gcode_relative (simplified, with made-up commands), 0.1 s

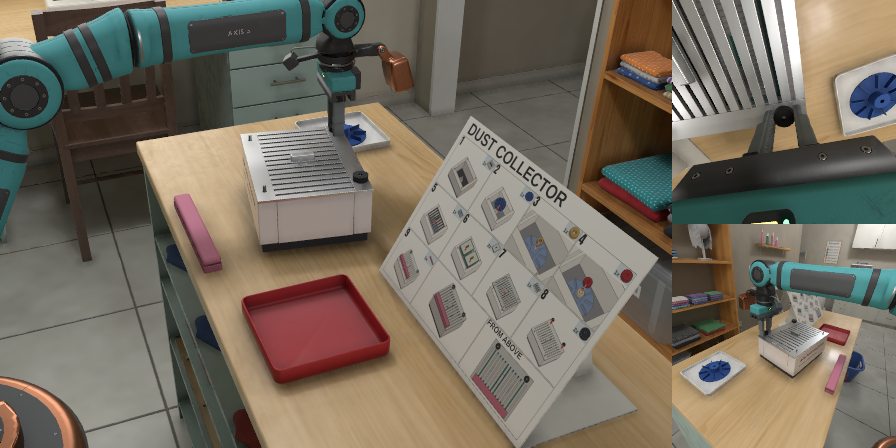R 832 -277 129, 0 0 -100, 51 86 0, 26. Camera -144 -1240 775, 60 59 -54, 70 -71 1

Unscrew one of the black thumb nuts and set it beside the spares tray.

G91 G1 X-0.1 Y0.0 Z0.3 A0.0 B0.0 C11.9 S0.0
